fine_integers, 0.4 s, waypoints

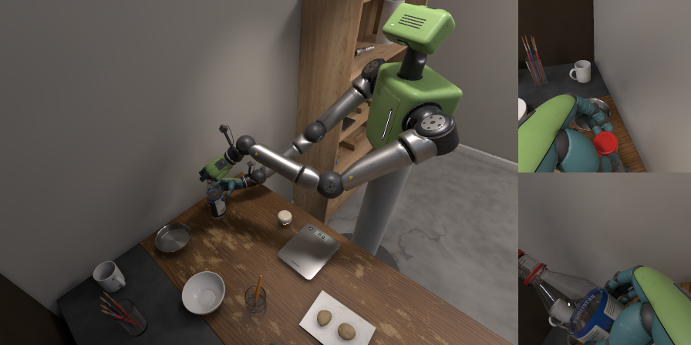R 785 13 117, 58 81 -7, 81 -58 1, 61, tips 15 8 125, 21 84 125, 4 84 125, -12 83 121, -28 83 109. L 793 29 265, 39 -47 -79, -75 -66 2, 26, tips 15 -26 124, 24 -66 125, 6 -69 125, -10 -43 56, -22 -42 50. Camera 621 888 1012, -3 -75 -67, -100 8 -5
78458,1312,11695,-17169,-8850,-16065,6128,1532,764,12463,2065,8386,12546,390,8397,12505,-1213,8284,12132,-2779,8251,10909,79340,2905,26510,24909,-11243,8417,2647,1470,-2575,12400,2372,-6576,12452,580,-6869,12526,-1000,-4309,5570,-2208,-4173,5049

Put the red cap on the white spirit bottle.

78408,1310,11611,-17170,-8851,-16060,4666,1546,3339,12164,2054,7049,12438,413,7774,12421,-1174,7877,12088,-2780,8256,10907,79871,2814,26523,24546,-11626,8398,1214,1476,-4196,11991,2274,-5994,12353,573,-5879,12228,-1040,-4264,5579,-2156,-4146,5060
